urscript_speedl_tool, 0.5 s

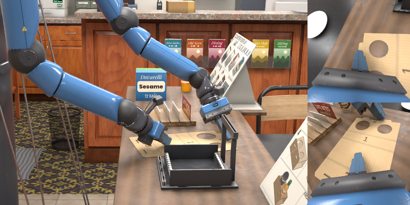R 46 523 1549, 55 58 60, 74 -1 -67, 0. L 251 523 1603, 41 76 -51, -91 32 -26, 0. Base. Camera 543, 0 25 97, 100 -1 0

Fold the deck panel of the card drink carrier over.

speedl(in_tool([0.000, 0.000, 0.001, 0.00, 0.00, 0.00]), a=5) # right
rq_move(255) # right
speedl(in_tool([0.049, -0.008, -0.065, 0.00, 0.00, 0.00]), a=5) # left
rq_move(255) # left
set_base([0.001, 0.000, 0.000])
